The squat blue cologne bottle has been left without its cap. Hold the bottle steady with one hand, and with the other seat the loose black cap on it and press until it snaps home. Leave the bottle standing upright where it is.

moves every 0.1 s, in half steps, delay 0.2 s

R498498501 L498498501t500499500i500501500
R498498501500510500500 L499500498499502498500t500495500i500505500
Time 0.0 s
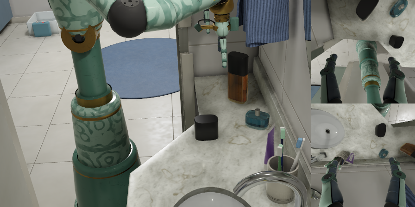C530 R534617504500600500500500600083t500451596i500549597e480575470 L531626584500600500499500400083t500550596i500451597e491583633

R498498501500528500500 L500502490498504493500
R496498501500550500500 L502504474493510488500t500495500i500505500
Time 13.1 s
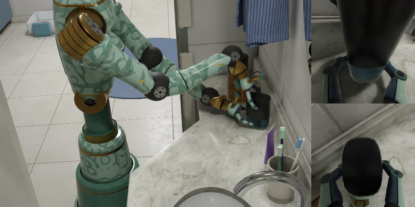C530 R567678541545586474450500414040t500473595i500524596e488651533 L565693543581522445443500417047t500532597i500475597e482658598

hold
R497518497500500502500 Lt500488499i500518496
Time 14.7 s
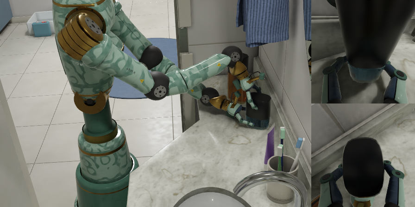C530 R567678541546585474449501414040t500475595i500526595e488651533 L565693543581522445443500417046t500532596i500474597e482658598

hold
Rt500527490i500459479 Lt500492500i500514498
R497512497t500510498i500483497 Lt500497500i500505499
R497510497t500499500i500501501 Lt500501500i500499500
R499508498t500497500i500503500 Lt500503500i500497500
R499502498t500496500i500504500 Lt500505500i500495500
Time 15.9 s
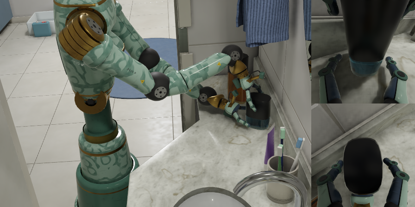C530 R566676542545585474449500414069t500460596i500540596e488652533 L562693545580522445444500417075t500544597i500458597e479661600

R444450500 L438474542
R432454491 L453478532
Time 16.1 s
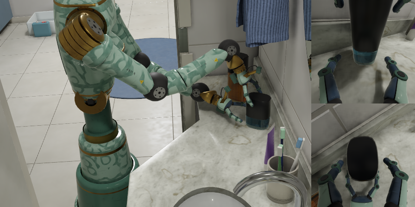C530 R563672543545585474449500414068t500460597i500540597e487652534 L556690550581522445444500417074t500543597i500458597e470665603

R433464487 L473486516
R445474488e478520488
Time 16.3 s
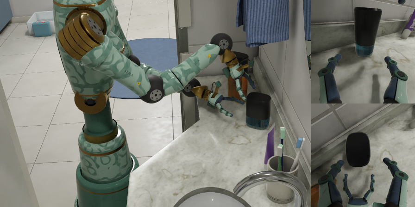C530 R557666543545585474449501414068t500461597i500539597e484654535 L550688554581522445444500417074t500543597i500458597e461668606

R469486492e490510489 L498498500
R489494495
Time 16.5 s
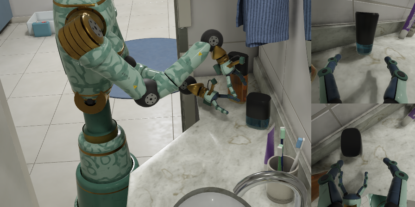C530 R550663542545585474449501414068t500461597i500539597e480657535 L548687555581522445444500417074t500543597i500458597e457669608

hold
hold
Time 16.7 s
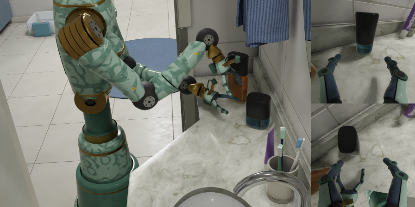C530 R548662541545585474449500414068t500461597i500539597e479659533 L548687555581522445444500417074t500543597i500458597e457669608

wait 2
L499500498
hold
L499500498
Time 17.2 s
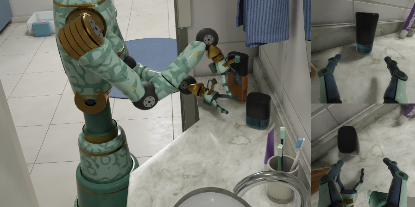C530 R548662541545585474449500414068t500461597i500539597e479659533 L548687555581522445444500417074t500543597i500458597e457669608

hold
hold
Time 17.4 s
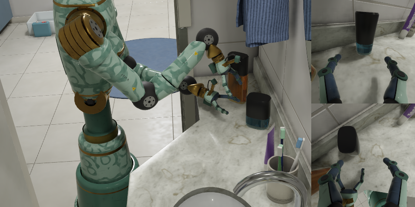C530 R548662541545585474449500414068t500461597i500539597e479659533 L548687555581522445444500417074t500543597i500458597e457669608

hold
hold
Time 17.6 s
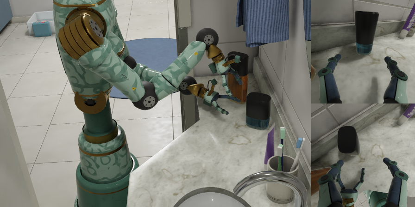C530 R548662541545585474449500414068t500461597i500539597e479659533 L548687555581522445444500417074t500543597i500458597e457669608

hold
hold
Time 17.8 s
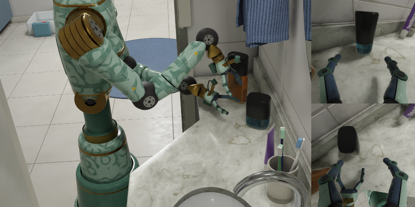C530 R548662541545585474449500414068t500461597i500539597e479659533 L548687555581522445444500417074t500543597i500458597e457669608

hold
hold
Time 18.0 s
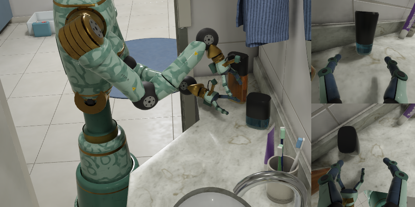C530 R548662541545585474449500414068t500461597i500539597e479659533 L548687555581522445444500417074t500543597i500458597e457669608

done
